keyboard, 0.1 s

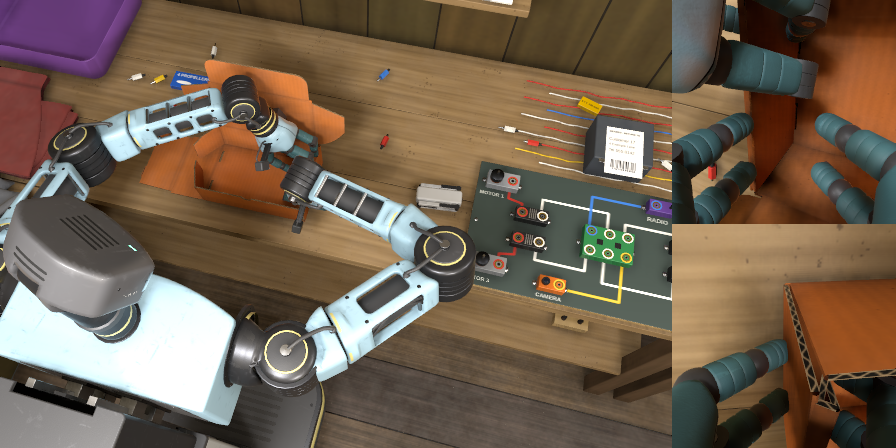R -98 1148 575, -2 95 32, -97 -10 24, 3, tips 18 -3 128, 19 16 129, -19 17 129, -19 -2 128. L -118 1100 637, 42 91 -7, -88 42 22, 38, tips 19 27 131, 19 -27 131, -19 -27 131, -19 27 131. Base. Camera 1181, -4 91 40, 100 4 0

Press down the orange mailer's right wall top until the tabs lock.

R> x3 L> f2 s1
